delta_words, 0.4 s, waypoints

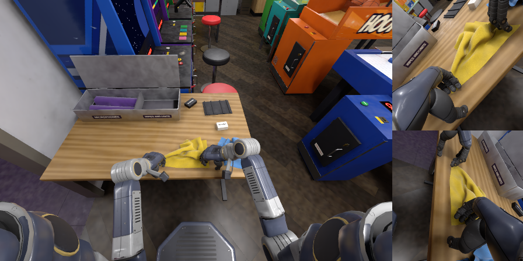R 68 641 297, 4 100 -2, -89 4 46, 41, tips 15 19 124, 21 75 125, 4 75 126, -13 75 121, -27 77 109. L -164 640 275, -1 100 -5, -25 -5 -97, 40, tips 15 -20 124, 21 -74 126, 4 -75 126, -12 -75 121, -28 -77 109. Base. Head 0 52. Camera 659, 0 79 61, 100 0 0

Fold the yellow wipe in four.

R up 15 cw 1 open 1t500500500i500499500m500500500r500500500l500500500 L left 1 up 18 away 1 cw 4 open 1t500500500i500500500m501500500r500500500l500500500
